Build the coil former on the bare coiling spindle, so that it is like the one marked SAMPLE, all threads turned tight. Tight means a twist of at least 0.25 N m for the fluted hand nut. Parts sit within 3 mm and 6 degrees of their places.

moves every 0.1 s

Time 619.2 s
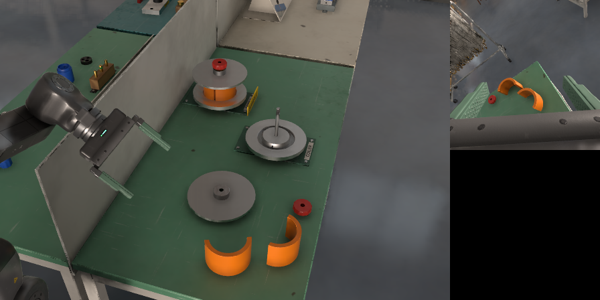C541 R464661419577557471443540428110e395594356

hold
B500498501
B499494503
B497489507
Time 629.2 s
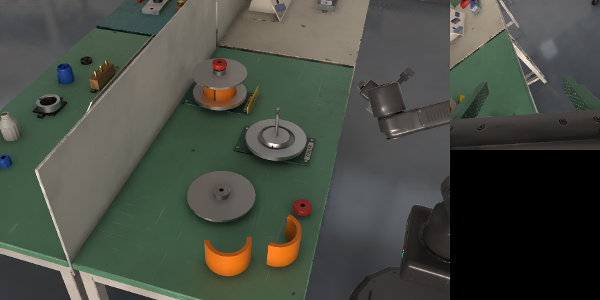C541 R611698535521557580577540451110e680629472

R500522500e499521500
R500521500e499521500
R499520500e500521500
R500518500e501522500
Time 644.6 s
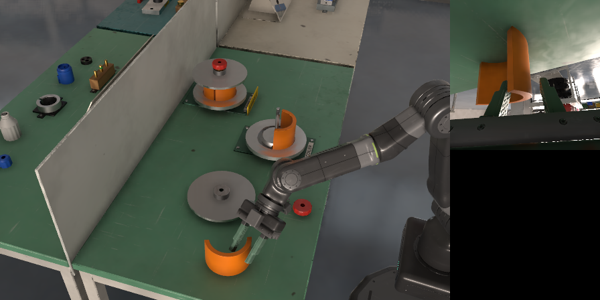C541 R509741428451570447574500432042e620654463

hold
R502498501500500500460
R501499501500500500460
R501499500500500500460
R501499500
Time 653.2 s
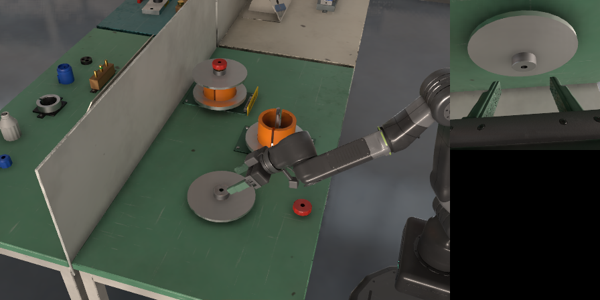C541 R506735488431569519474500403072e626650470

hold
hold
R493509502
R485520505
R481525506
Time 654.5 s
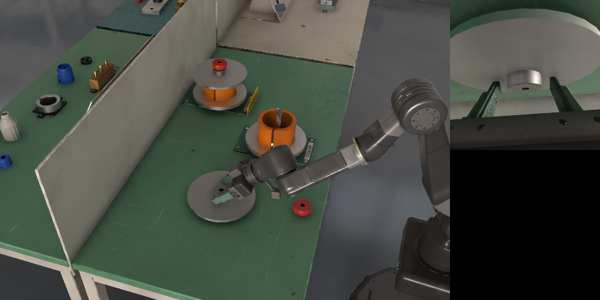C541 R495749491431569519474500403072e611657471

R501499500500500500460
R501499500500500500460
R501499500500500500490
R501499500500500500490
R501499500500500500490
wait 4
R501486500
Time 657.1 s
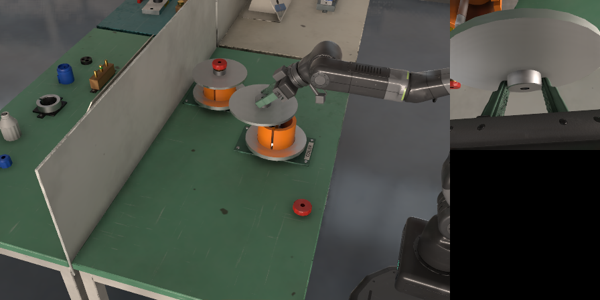C541 R527696535432570523468501405047e648644479

R531497541500502501500
R528510536500502500500
R523521528500502500500
R514525515
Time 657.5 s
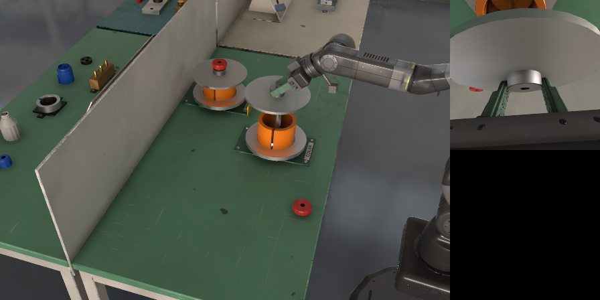C541 R538700551433570524466500406047e651644481

R507520505
R503510500
hold
R501497498
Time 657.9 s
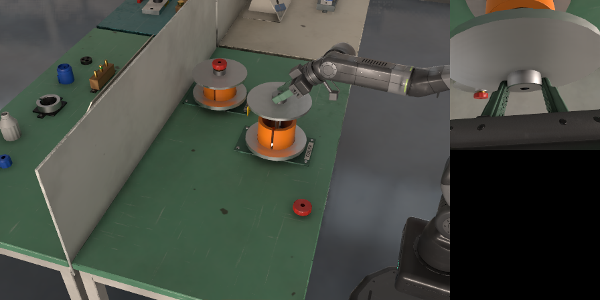C541 R540707553433570525465500406047e650644482

R501497498
hold
hold
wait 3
R502502499500500501500
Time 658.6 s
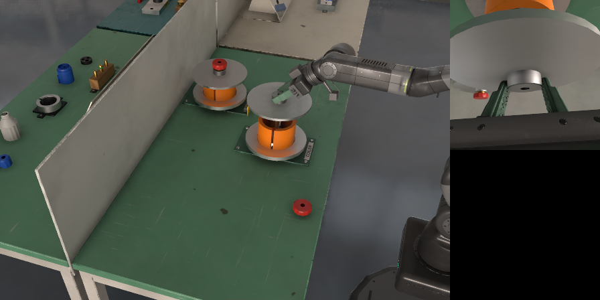C541 R539707553433570525465500406047e650644482

R502506499
R501508499
R501507499
R501509499
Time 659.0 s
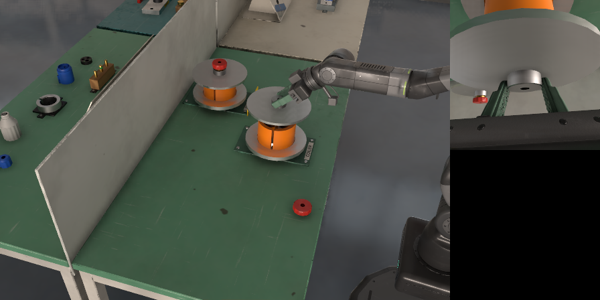C541 R539712553433570525465500406047e649644482

R502511499
R502515499
R502517499
R501515499
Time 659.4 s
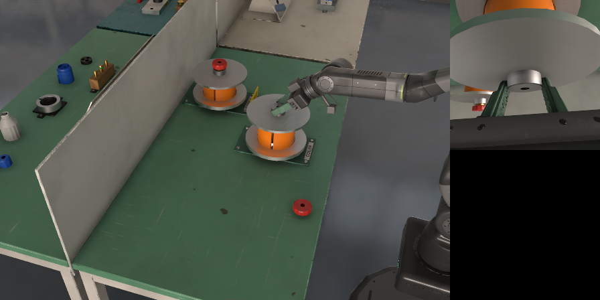C541 R540719553433570525465500406047e647645483

R501511499
R502508499
R502507499
R502503499
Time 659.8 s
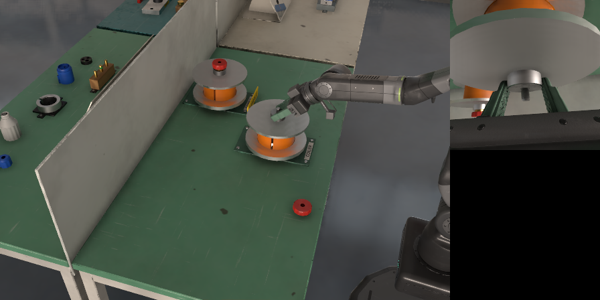C541 R540724553433570525465500406047e645645484

hold
hold
hold
R501500499499500500521
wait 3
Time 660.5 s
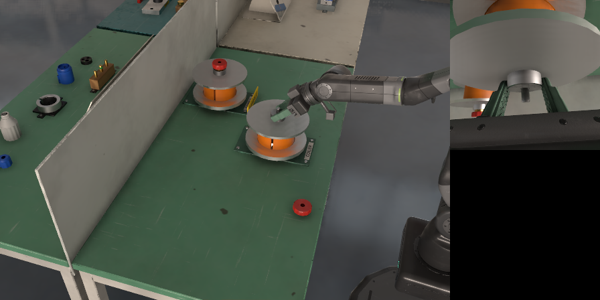C541 R540724553433569525465500406055e645645484

hold
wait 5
R500500499
hold
hold
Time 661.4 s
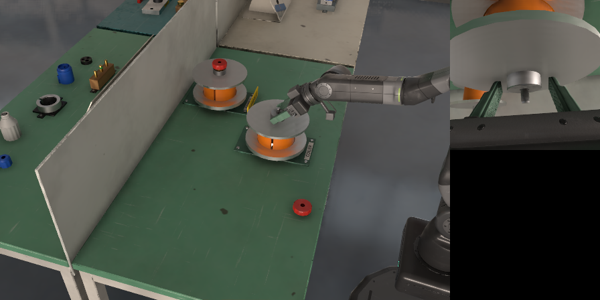C541 R540724552433570524465499406068e645645484

R500499500
hold
R501497500
R504487498
R508475495500499500500
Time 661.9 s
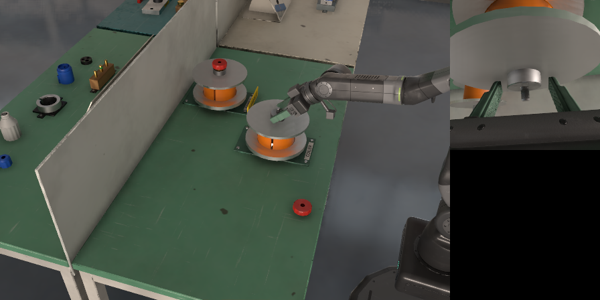C541 R540722552433570524465499406068e646645484

R511467487499494497500
R513464478498489493500
R513471461497482489500
R513481446498476486500
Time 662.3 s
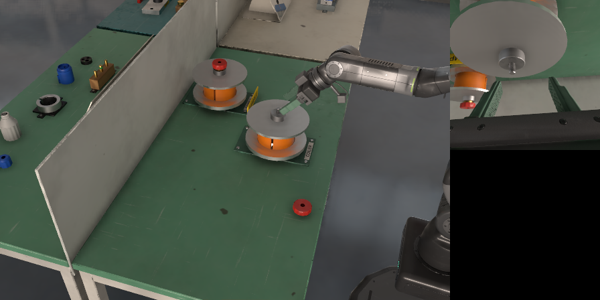C541 R545709543436576512480499402068e654644479

R511493437499473484500
R510502435500472483506
R509510436502470482500
R510515438504469482500
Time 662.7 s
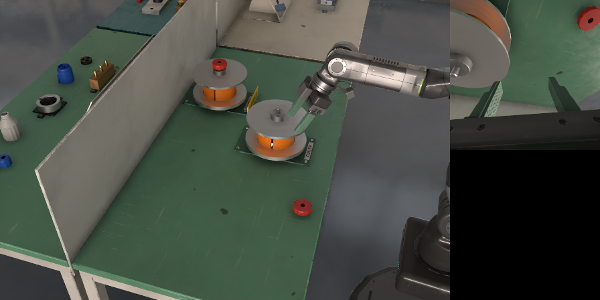C541 R550709516456590491521501402068e656643477

R509521440505470482500
R509525442507471483500
R508530446509471485500
R507533451509472487500
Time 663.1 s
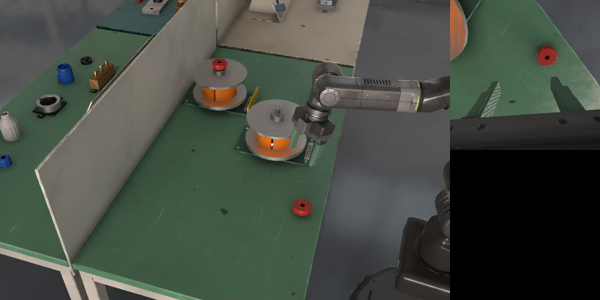C541 R553717495481597488556501417074e651644474

R506538461509475489500
R505540471509480491500
R503534484506487495500
R502526494503493498500
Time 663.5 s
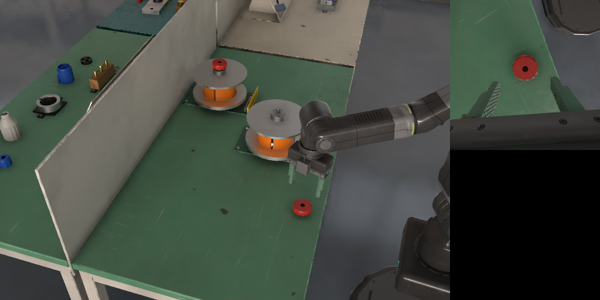C541 R556735479499600499581500441074e643645471

R501514500501497499500
hold
hold
hold
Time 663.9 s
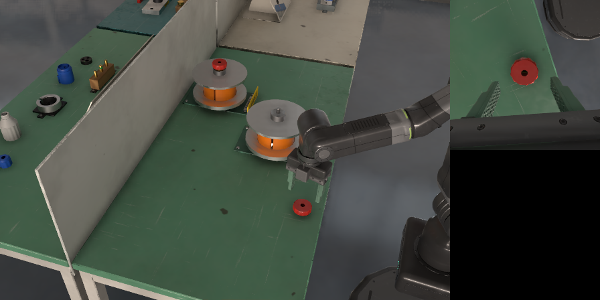C541 R556738479500600500583500444074e641646471

hold
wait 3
R501512501
R500524501
R500529500
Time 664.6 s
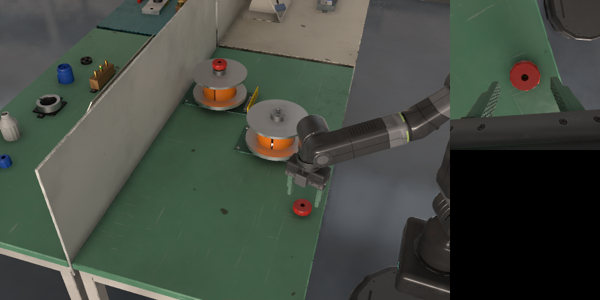C541 R556743479500600500583500444074e639646471

R501527500
R502523500
R501518500
R500510500
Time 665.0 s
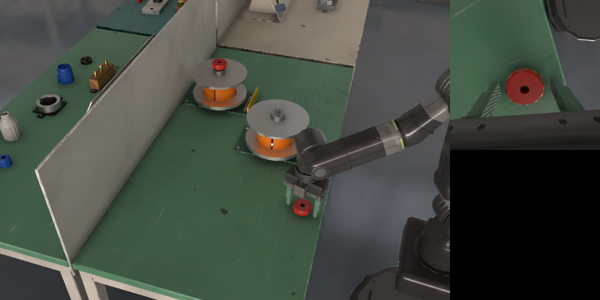C541 R556754479500600500583500444074e634647470

hold
hold
R501500500500500501460
R501500500500500500460
